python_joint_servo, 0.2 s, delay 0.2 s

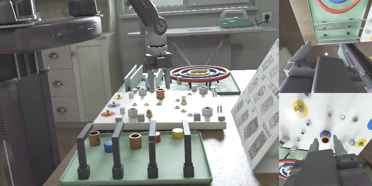R joints -52 59 29 58 0 34 106, 355 190 77, 1 0 -100, -81 -59 -1, 50. L joints 71 12 38 96 0 34 -71, 174 529 251, 0 0 -100, 0 -100 0, 94. Torso joints 780. Base. Camera 767 -855 383, -41 87 -28, 91 41 -7
right.servo_j([-0.907, 1.022, 0.514, 1.011, -0.001, 0.586, 1.853])
right.gripper.move(0.050)
left.servo_j([1.248, 0.212, 0.667, 1.676, -0.003, 0.587, -1.245])
left.gripper.move(0.094)
torso.move(0.780)
base.move(0.000, 0.000, 0.000)

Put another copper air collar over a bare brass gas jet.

right.servo_j([-0.836, 0.712, 0.656, 1.302, 0.003, 0.458, 1.712])
